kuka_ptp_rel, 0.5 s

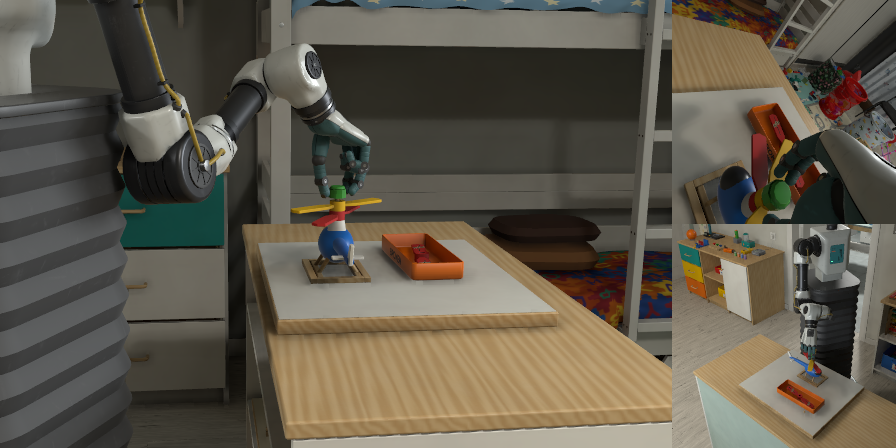R joints 10 7 104 -10 -82 26, 463 -321 172, -1 0 -100, 89 -46 0, 37, tips 15 21 124, 23 73 126, 6 73 125, -10 40 63, -22 39 59. Torso joints 453. Base. Camera -952 -856 419, 92 35 -20, 36 -93 2

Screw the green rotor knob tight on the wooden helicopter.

PTP_REL {A1 1.21, A2 19.23, A3 -1.63, A4 49.92, A5 2.30, A6 -45.52}
GRIP(36.4)
SET_ring({ring_x 0.0, ring_y -0.1, ring_z 2.3})
